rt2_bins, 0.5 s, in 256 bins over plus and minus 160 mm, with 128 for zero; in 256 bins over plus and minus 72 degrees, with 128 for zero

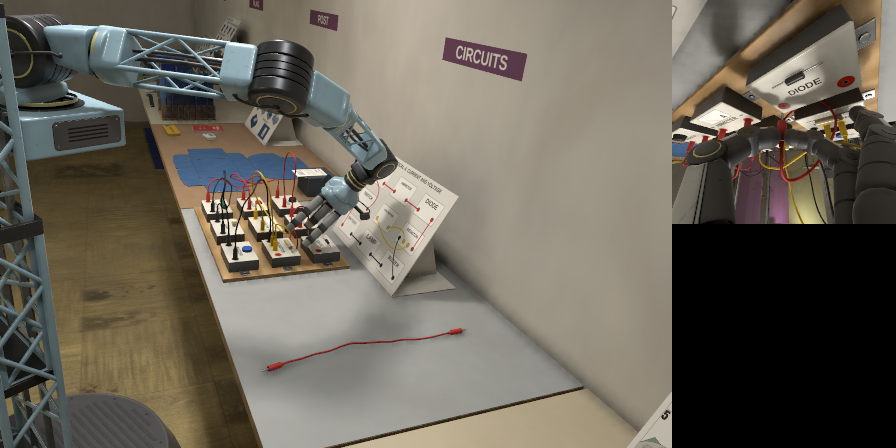R 652 -235 88, -29 55 -78, -91 -42 4, 4, tips 0 -17 159, 30 94 176, 0 10 161, -30 93 177. Base. Camera -431 -1201 712, 72 58 -39, 65 -75 8

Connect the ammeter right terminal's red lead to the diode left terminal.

0 129 123 121 132 133 127 255 128 128 128 128 129 128 128 128 127 128 129 127 128 128 128
